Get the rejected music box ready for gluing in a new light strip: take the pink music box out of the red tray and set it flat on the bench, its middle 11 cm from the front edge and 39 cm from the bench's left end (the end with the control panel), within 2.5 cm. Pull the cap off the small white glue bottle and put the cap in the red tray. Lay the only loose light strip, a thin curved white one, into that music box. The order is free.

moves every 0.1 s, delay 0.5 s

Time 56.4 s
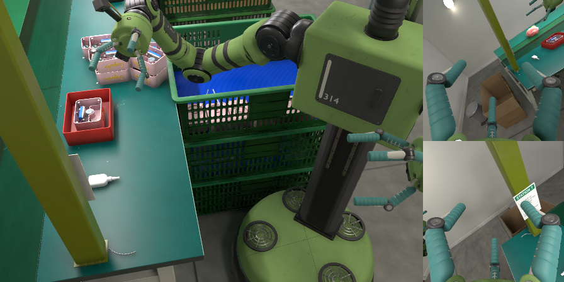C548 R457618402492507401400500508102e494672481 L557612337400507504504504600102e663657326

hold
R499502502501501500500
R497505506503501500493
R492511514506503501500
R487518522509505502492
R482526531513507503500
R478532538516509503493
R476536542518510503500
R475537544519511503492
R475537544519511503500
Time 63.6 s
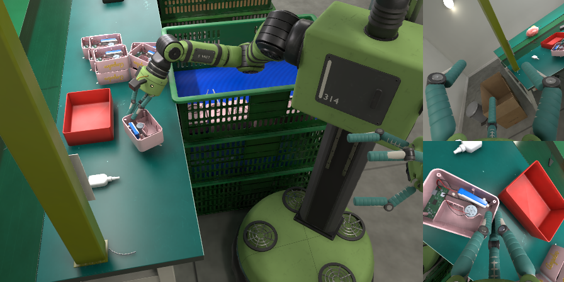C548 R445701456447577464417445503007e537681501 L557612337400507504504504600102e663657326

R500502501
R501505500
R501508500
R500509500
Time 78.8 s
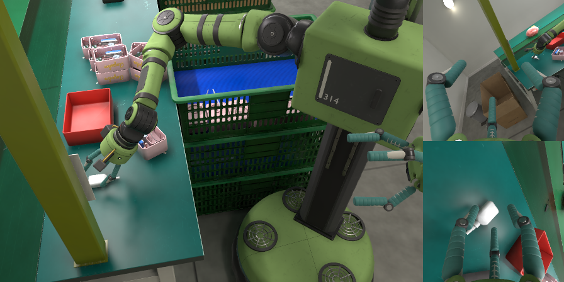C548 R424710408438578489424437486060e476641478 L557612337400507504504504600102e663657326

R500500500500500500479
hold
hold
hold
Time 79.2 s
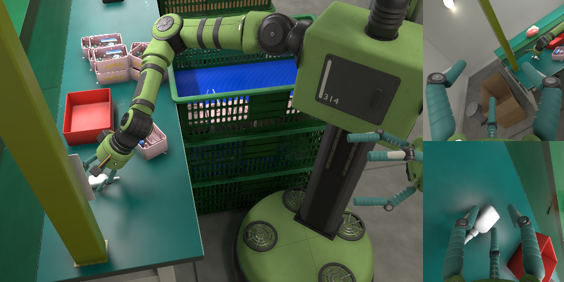C548 R422712408438578488424437486060e476643477 L557612337400507504504504600102e663657326

hold
hold
R500490500 L496504502
R501481500499501500507 L492508505500501499492
R505476498495504499500 L484517509501503498500
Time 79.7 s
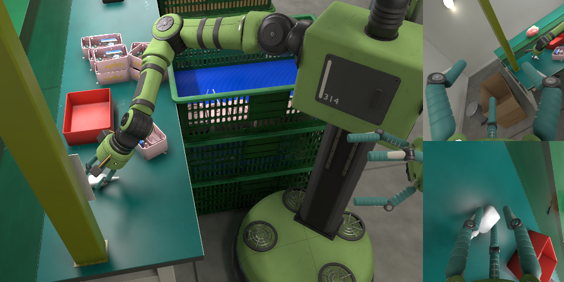C548 R422712408438578488424437486042e476643477 L557612337400507504504504600102e663657326

R511480496491508498500 L476524513501504497486
R517486494487512497500 L467533517502506496500
R520491494485514496500 L462538521502506495491
R521494494484515495500 L459542522502507494500
R522495493484515495500 L459542524502507494491
R522495493484516496500 L459543523502507494500
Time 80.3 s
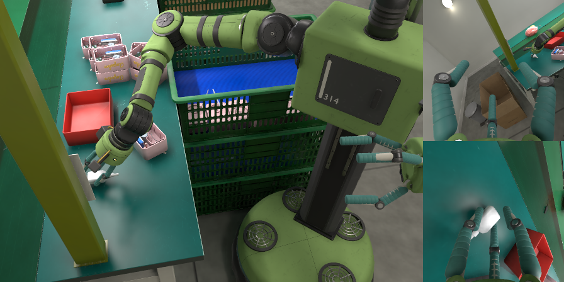C548 R423706408438578487423437490042e476640479 L553616339401508506507504600091e659660326

R522495493484516496500 L459543523502507494492
R521495493484516496500 L459543522502507494500
R521495493483515496500 L459542523503507495491
R522495493483515496500 L459542523503506495500
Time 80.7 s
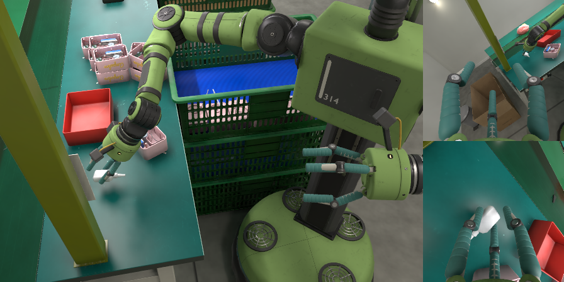C548 R430703405439578483420441515042e477638481 L539630346402514514515501599074e645669327

R522495494483516495500 L459543523502506494492
R522495494484516495500 L459543522502507494500
R521495493484516496500 L459543522502507495491
R521495493484515496500 L459543522502507495500
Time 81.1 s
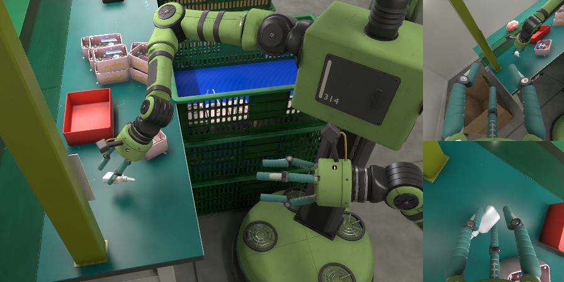C548 R438701403439577480424451542042e477637481 L524645355405521524524497597058e632676331

R520496494485514496500 L459542522502506495491
R516496495488511497500 L459542522502507494500
R511498496492508498500 L459542522502506494495
R505499498496504499500 L459539521502506495500
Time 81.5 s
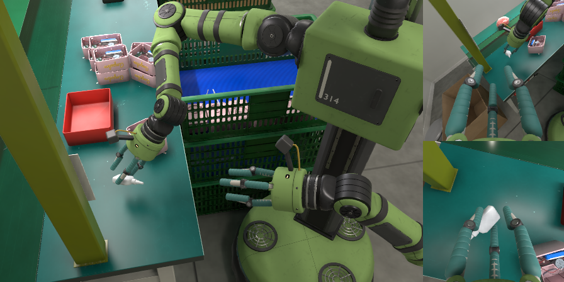C548 R446699400439576476432467565042e477638482 L509661363409526533532492595042e620680336

R502500499498502499500 L460534520502504496500
L462527519501503498500
L465520519
L474513514
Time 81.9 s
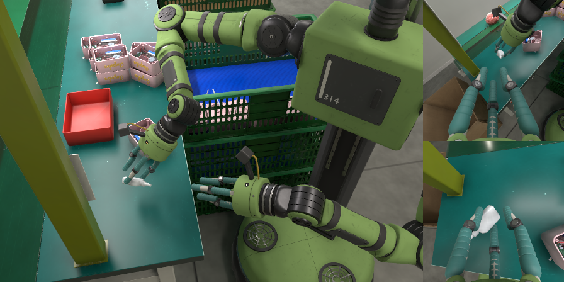C548 R453697398438573472443482580042e477640481 L494676372414531541539487591024e607681341

L482508508
L491504502
hold
L499500500
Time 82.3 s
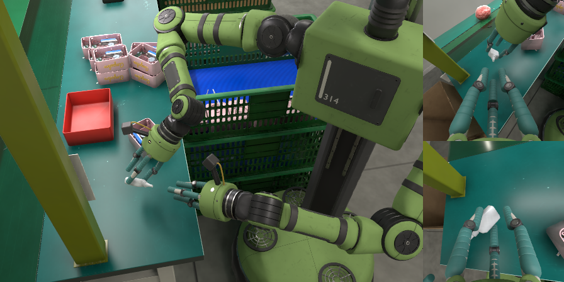C548 R454697398438573472445485582042e477640481 L480688380418534547544484588022e594679349

hold
hold
hold
L497501501
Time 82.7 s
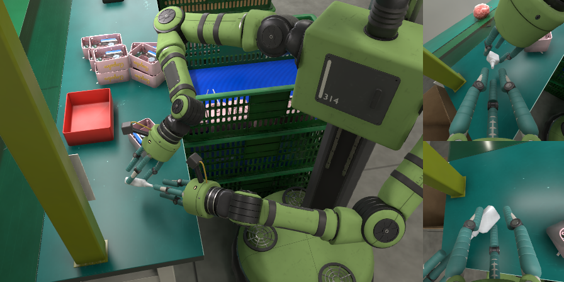C548 R454697398438573472445485582042e477640481 L474691383418534547544484588022e590678352

L493503503501501499500
L488504505
L486505507
L487505506500501500500
L490504506
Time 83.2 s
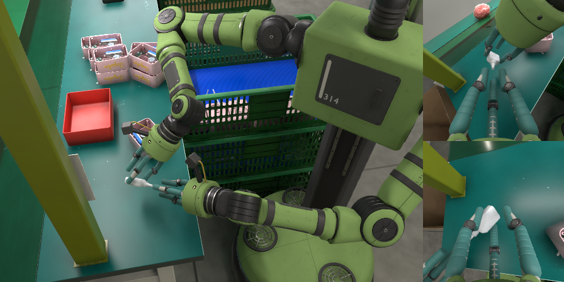C548 R454697398438573472445485582042e477640481 L473691383418534546544484589023e590678352

L494502503
hold
hold
L500500500500500500477
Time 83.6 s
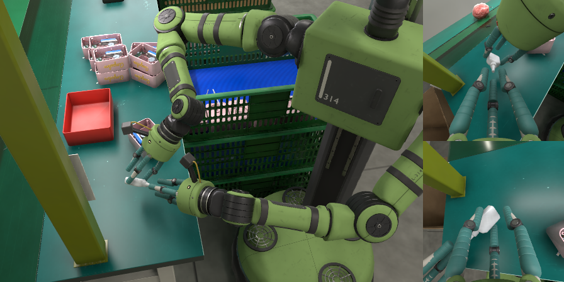C548 R454697398438573472445485582042e477640481 L469693385419534548545483588023e585676356

hold
hold
hold
hold
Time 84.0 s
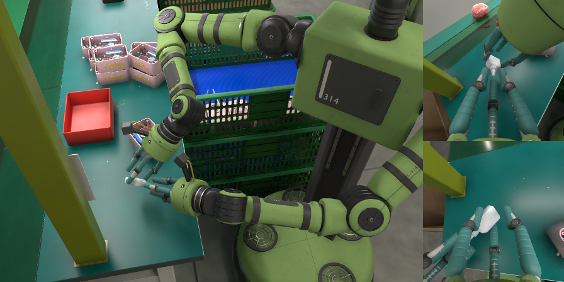C548 R454697398438573472445485582042e477640481 L467694386419534548545483588022e583675357

hold
R499500501500500500490
R498501501
R496501502
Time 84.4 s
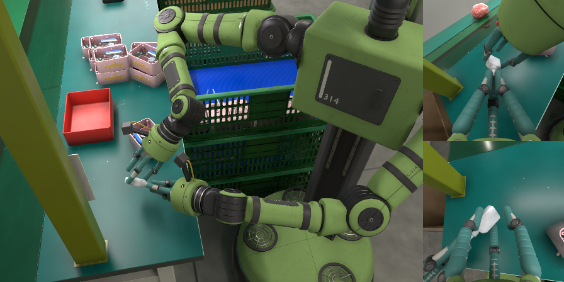C548 R454697398438573472445485582042e477640481 L467694386419534548545483588005e583675357

R494502504
R489504507
R487506508500500500507
R486506508
R488505507
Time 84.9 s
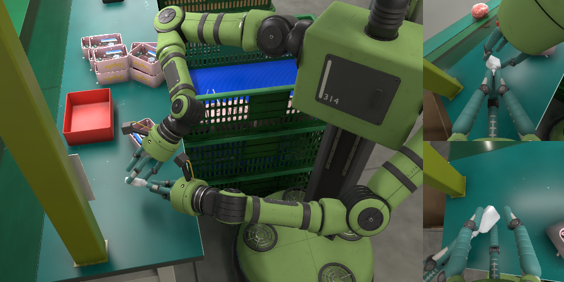C548 R453697398438573472445485582042e477640481 L467694386419534548545483588005e583675357

R492503505
hold
hold
hold
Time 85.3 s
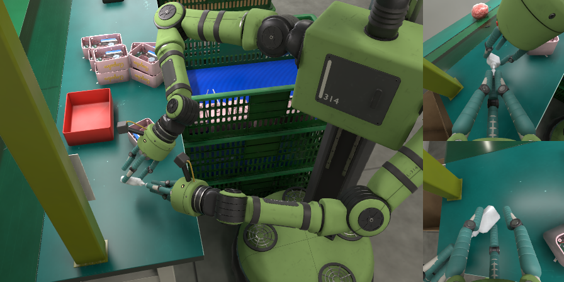C548 R449699400438573472445485582042e478637483 L467694386419534548545483588005e583675357

hold
hold
R499500500501499500500
R497500501503497501500
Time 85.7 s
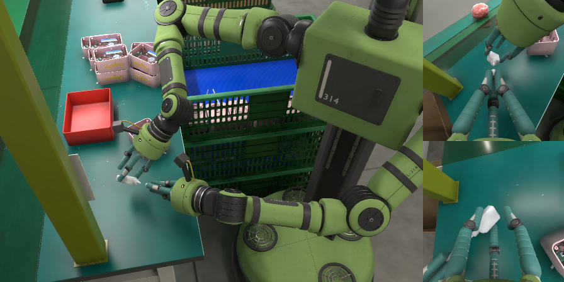C548 R447700402438573472445485582042e478635484 L467694386419534548545483588005e583675357

R494501501506494502500
R491502502509491503500
R487502503512488503500
R485502504514487503500
R484502504515486504500
R484502504516485504500
R484502504516485504500
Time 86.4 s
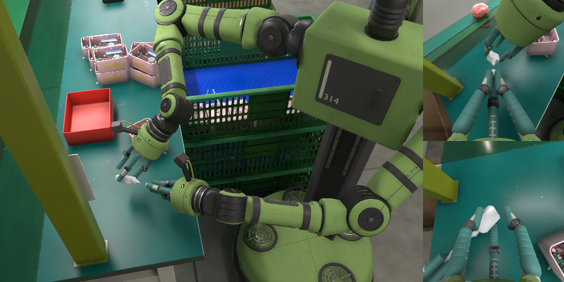C548 R446700402438574473442480579042e478635484 L467694386419534548545483588005e583675357

R483502504516485504500
R483502503515485504500
R484503504515485504500
R484503504516485504500
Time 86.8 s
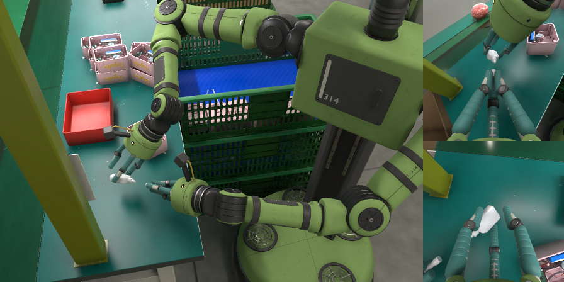C548 R440701403439576476431465563042e478635483 L467694386419534548545483588005e583675357

R484502504516485504500
R483502504516486504500
R483502504515486504500
R484503504515485504500
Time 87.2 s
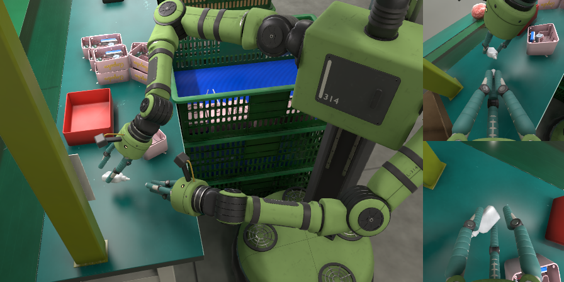C548 R434702405440577480423451540042e477636482 L467694386419534548545483588005e583675357

R484502504515485504500
R487507503513487504500e498503494
R490513503510491503500
R494519501506495502500
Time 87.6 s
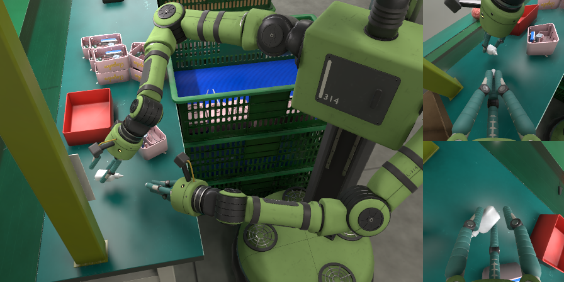C548 R428703406440578484420441515042e477638481 L467694386419534548545483588005e583675357

R497521501
R500518500
R500512501500500500515
R500505500500500500512
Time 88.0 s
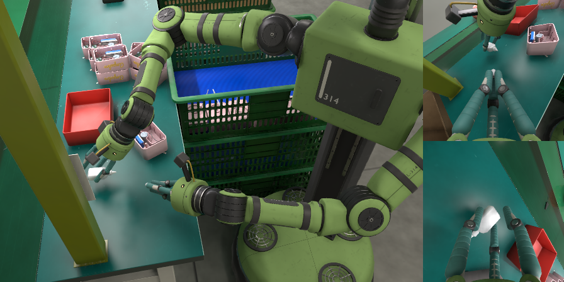C548 R423704408438578487423437490042e476640479 L467694386419534548545483588005e583675357

hold
hold
hold
hold
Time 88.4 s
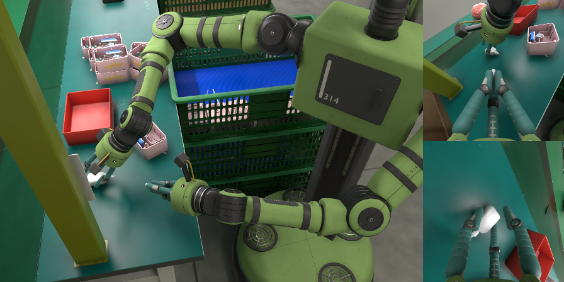C548 R422711408438578489424437485042e476643477 L467694386419534548545483588005e583675357

R500493500
R501484500
R501472500499500499500
R504466499497501497496
R509471497494504494500
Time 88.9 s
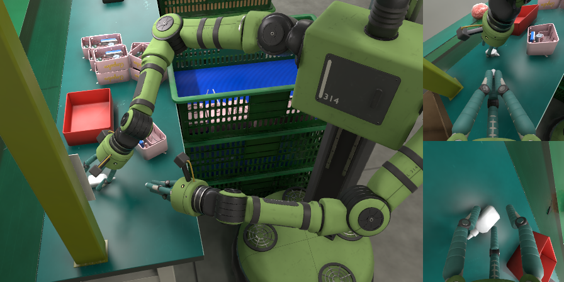C548 R422712408438578489424437485054e476643477 L467694386419534548545483588005e583675357

R515481495491506490496
R519491494488508487500
R520495493487509485497
R521497493486509485500
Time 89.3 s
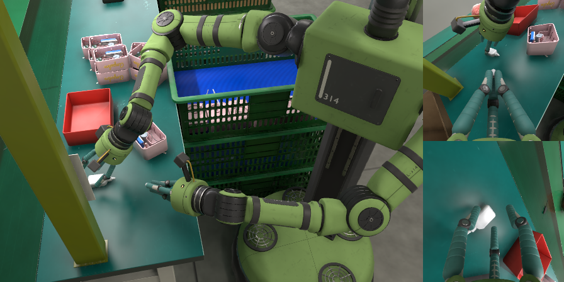C548 R422704408439578488423438487051e476639479 L467694386419534548545483588005e583675357

R521497493486509485496
R522497494486509485500
R522497493486509484497
R522496493486508484500
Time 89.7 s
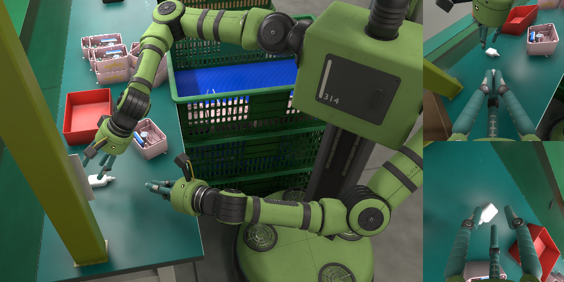C548 R428699406449584482414449502044e477634482 L467694386419534548545483588005e583675357

R521496492486508485497
R521496493486509485500
R522497493486509485496
R522496493486509485500
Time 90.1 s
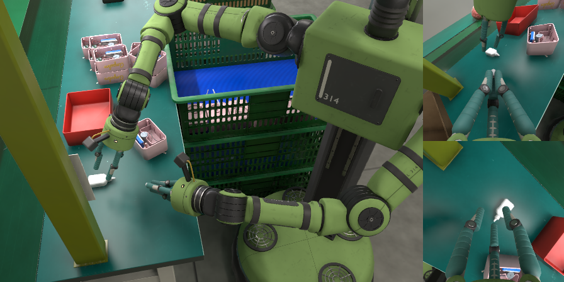C548 R436698403463588471407468520037e478630484 L467694386419534548545483588005e583675357

R522496493486509485497
R522496492486509485500
R521496493487508484497
R521496493487508485500
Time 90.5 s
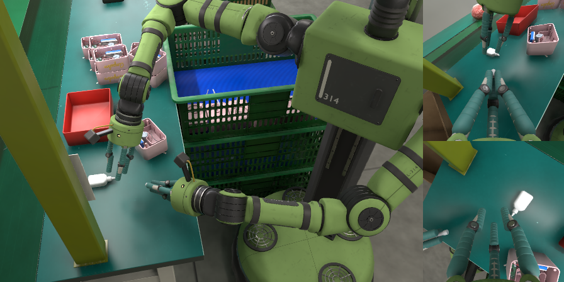C548 R444696401476588459406490534029e479625487 L467694386419534548545483588005e583675357

R519496493488507486500
R515497495490506489500
R509498497493504493500
R505499498
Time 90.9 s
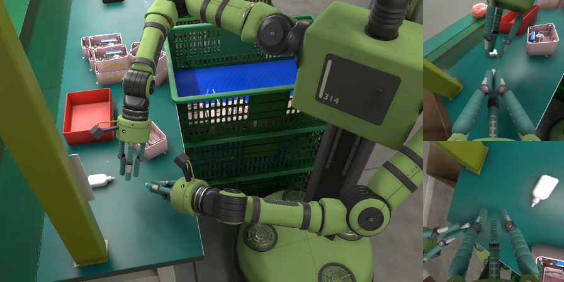C548 R452695398487583446411514544023e481621490 L467694386419534548545483588005e583675357

R502500499499501499500
hold
hold
hold
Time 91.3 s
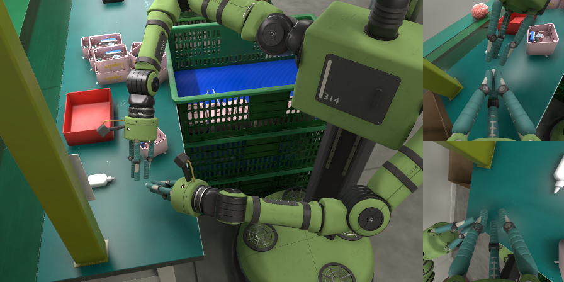C548 R458693396493577436419533548023e482618491 L467694386419534548545483588005e583675357

R502501498
R504502494500500500497
R508503490
R509504487500500500496
R509503489
